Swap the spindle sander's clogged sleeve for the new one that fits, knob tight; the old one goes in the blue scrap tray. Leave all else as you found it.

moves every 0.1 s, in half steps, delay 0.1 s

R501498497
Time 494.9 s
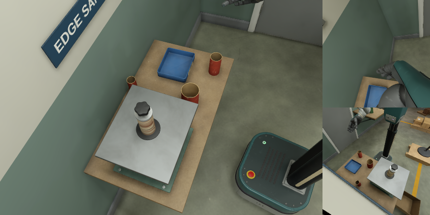C560 R548661452413550501525541588096t515488623i521606624m504606625r487607622l472604602e641630484

B500505505
B501518518
B501534534
B501544544
B501543542
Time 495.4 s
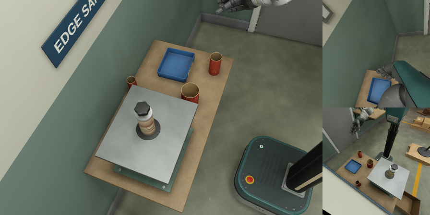C560 R534661434414550493517541590096t515488623i521606624m504606625r487607622l472604602e623630473

B502531530
R511500508 B501513513
hold
hold
hold
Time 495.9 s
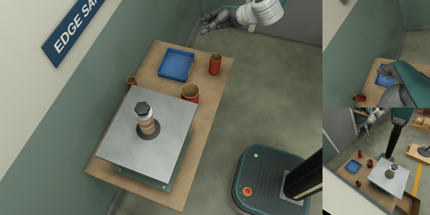C560 R526661422414550489512541590096t515488623i521606624m504606625r487607622l472604602e615630466

hold
hold
hold
hold
hold
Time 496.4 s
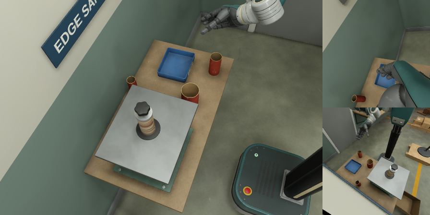C560 R526661421414550489512541590096t515488623i521606624m504606625r487607622l472604602e614630466

hold
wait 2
Ri501500500r500489501l500498501
Ri502500500m501500500r500458494l502476507
Rm502500500r502436467l506446496
Ri502500500m502500500r503448447l507438468
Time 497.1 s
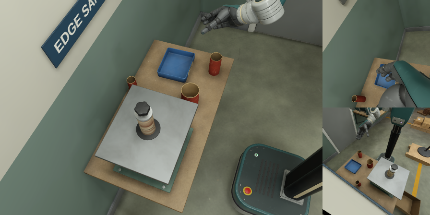C560 R526661421414550489512541590096t515488623i522605624m504606625r487578620l473590608e614630466

Rr502476456l504462454
Rl502488462
Rl500500484
Ri500498501r500501495l501500494
R494496489483496498500t500506501i500492501m500494500
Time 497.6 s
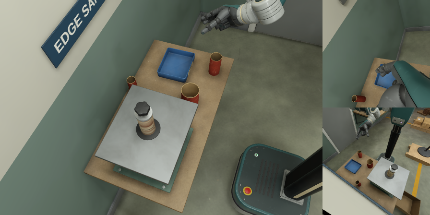C560 R526661421414550489512541590096t515488623i524605624m506606625r490540570l478538561e614630466

R484492479456488493500t500511501m500488500
R475490470432482490500t500508501m500488500r500500499
R470488464418480489500t500506500i500496500m500495500
R466486461410482488500t500505501m500498500
R466488457409482486500t500518501i499491501m500493500r500500497l500501498
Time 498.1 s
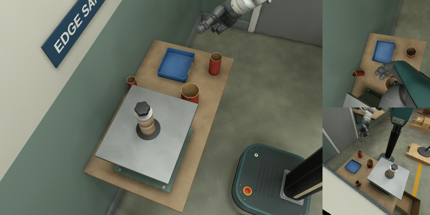C560 R520659413421542455508580559082t515498624i524596626m506595625r490540566l479539559e621631467

R466488457409484486500t500502500i500499500m500499500r500500499l500500501
R466490457409488484500t500510500i500495500m500494500r500500498l500500499
R468492456408492483500t500492499i500503499m500503500r500500501l500500501
R469494453408496480500r500500501l500500501
R471496452411500476500
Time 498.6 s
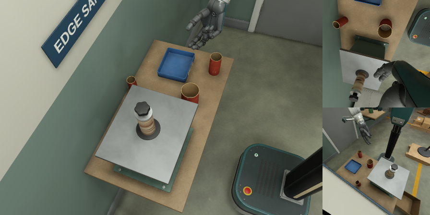C560 R512655401430501428520596482070t515506625i523591626m506591625r490540565l478539559e617641465

R472498451411504472500
R474498450412506469500e476568479
R476498449414508468500
R475498448415512465500
R477498447415514463500
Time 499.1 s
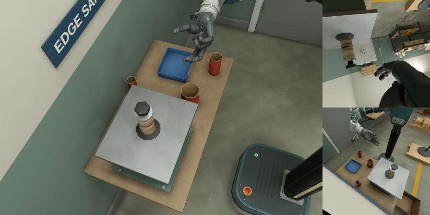C560 R504652390422470445538547420078t515501624i523593625m506593625r490540566l478539560e610659459

R477496447417514462500
R479496446418516459500
R476496445419518456500
R476494445420520454500
R476492445423522452500
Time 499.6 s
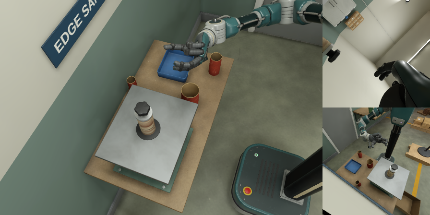C560 R496651378405476481526466410078t515501624i523594625m506593625r490540566l478539560e608684444

R477492447427524450500
R475492448429526446500
R474494446432528443500
R472492447435530439500e455552296
R471492452438532437500e432506330
